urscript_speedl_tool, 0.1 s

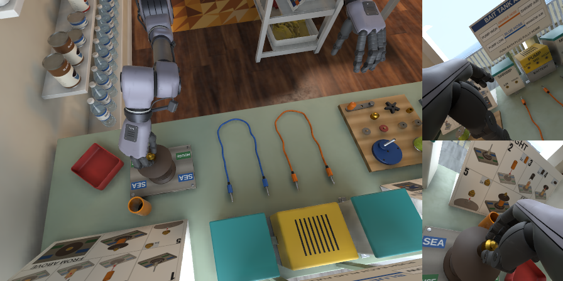R -197 588 226, 0 100 1, -28 1 -96, 17, tips 16 31 124, 22 62 125, 5 63 125, -11 40 59, -27 38 54. L 359 473 462, -2 92 -39, -19 38 90, 96, tips 15 12 123, 26 -105 124, 5 -106 125, -16 -106 122, -40 -102 103. Base. Camera 740, -4 91 42, 100 4 0

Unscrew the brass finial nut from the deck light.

speedl(in_tool([0.001, -0.005, -0.001, -0.02, -0.02, -2.12]), a=5) # right
rq_move(249) # right
set_thumb([0.000, 0.000, 0.000]) # right
set_index([0.000, 0.000, 0.000]) # right
set_middle([0.000, 0.000, 0.000]) # right
set_ring([0.000, 0.000, 0.000]) # right
set_little([0.000, 0.000, 0.000]) # right
speedl(in_tool([0.000, 0.000, 0.000, 0.00, 0.00, 0.00]), a=5) # left
rq_move(0) # left
set_thumb([0.000, 0.000, 0.000]) # left
set_index([0.000, 0.000, 0.000]) # left
set_middle([0.000, 0.000, 0.000]) # left
set_ring([0.000, 0.000, 0.000]) # left
set_little([0.000, 0.000, 0.000]) # left
set_base([0.000, 0.000, 0.00])
